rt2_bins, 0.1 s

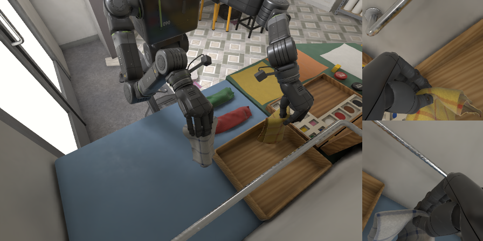R 612 -205 231, 45 -3 -89, 89 -7 45, 0, tips 15 37 125, 21 51 126, 4 49 126, -13 47 121, -27 49 109. L 696 79 170, 14 0 -99, -99 0 -14, 0, tips 16 -37 126, 22 -53 126, 3 -50 127, -13 -47 122, -28 -49 109. Base. Camera 805 -397 663, -50 28 -82, 52 85 -2

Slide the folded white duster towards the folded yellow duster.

0 128 128 128 128 128 128 255 128 128 128 128 128 128 128 128 128 128 128 128 128 128 128 127 128 128 128 131 128 255 128 128 128 128 128 128 128 128 128 128 128 128 128 128 128 128 128 128
